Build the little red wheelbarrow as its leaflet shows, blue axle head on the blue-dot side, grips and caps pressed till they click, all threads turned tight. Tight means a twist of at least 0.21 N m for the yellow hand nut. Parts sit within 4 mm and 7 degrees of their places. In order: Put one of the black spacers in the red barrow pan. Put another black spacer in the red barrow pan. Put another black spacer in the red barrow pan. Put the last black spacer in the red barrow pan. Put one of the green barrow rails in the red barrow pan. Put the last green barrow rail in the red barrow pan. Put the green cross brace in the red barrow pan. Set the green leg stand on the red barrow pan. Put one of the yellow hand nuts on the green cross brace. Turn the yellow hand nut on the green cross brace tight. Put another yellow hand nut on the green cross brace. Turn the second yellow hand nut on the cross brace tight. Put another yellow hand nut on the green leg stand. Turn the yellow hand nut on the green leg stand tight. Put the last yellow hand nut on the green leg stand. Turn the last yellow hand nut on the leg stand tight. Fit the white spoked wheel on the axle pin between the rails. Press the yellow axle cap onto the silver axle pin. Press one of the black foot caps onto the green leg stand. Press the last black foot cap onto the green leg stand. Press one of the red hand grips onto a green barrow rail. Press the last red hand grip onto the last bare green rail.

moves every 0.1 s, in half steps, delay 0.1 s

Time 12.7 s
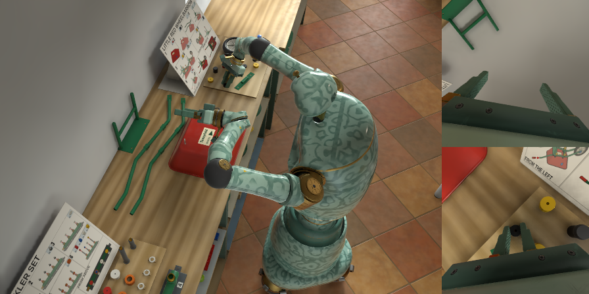C553 R506885632461587469437499578022e542795593 L464800516405495531483424437110e499781433

L525450528476528553500e491524471
L528452540465532550500e496518466
R502500499 L528456546458532548500e500512465
L531456549454530549500e502506464
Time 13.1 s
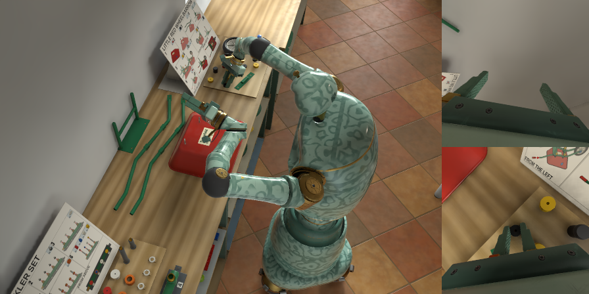C553 R506885632461587469437499578022e542795593 L469790524420473554502409459110e498785427

L539458547450530556500e504506465
L545458541448528565500e505508459
L549464533450526571500e505510459
L547474526454526570500e506508458
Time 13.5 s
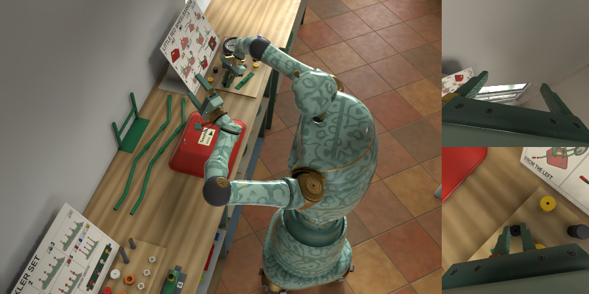C553 R506885632461587469437499578022e542795593 L478782533447468578540409490110e499786420

L541486517457526565500e508506458
L531502505457524559500e510508462
L522512498457524552500e511506461
L516522489458522548500e511508466
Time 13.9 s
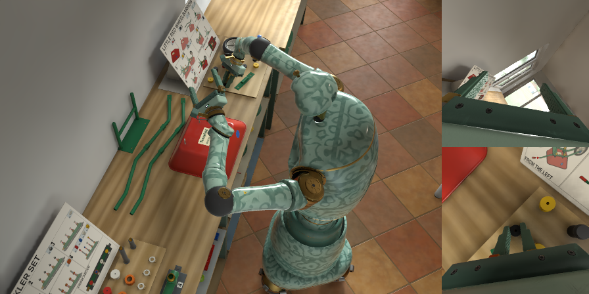C553 R506885632461587469437499578022e542795593 L484781535474478594575434505110e501787412

L509530481460522547500
L507536473460520547500
L500544465457518546500
L493548456456518542500
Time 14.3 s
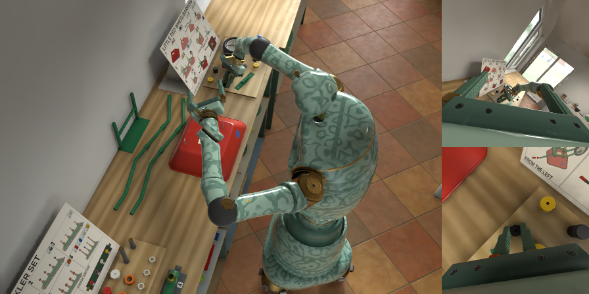C553 R506885632461587469437499578022e542795593 L485789530492503600594467509110e504789404

L489552447456518540500
L484552440456518536500
L483552434458516533500
L481550428459516529500e515500475
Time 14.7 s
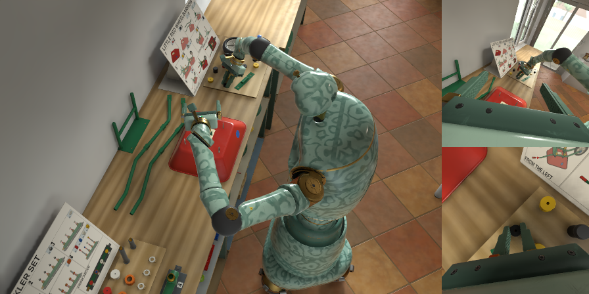C553 R506885632461587469437499578022e542795593 L482801517499533595600497502110e507790398

L479548423457514525500e514502477
L480546418458514521500e512508478
L482542418461512518500e514506477
L486538417464512513500e511506482
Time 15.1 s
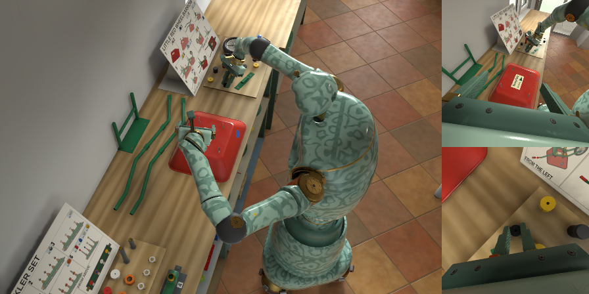C553 R506885632461587469437499578022e542795593 L477811500500559581599513490110e510792392

L488530416465512508500e513502481
L490526417466510506500e512502484
L493522421470508505500e511502486
L496520424473508502500e511502486
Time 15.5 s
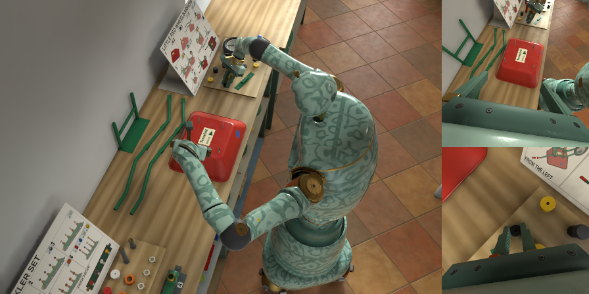C553 R506885632461587469437499578022e542795593 L475818482502576565597515480110e513793388

L500516429475506499500e509500489
L502512435478506496500e509502489
L503508441482504495500e506504492
L505506446484504494500e506504492
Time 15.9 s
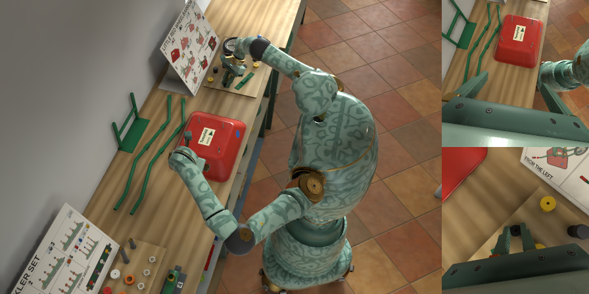C553 R506885632461587469437499578022e542795593 L475821468506585552596509474110e515794385

L507504454484504494500e505502494
L509502460488502495500
L507502467491502497500
L506502471493502496500
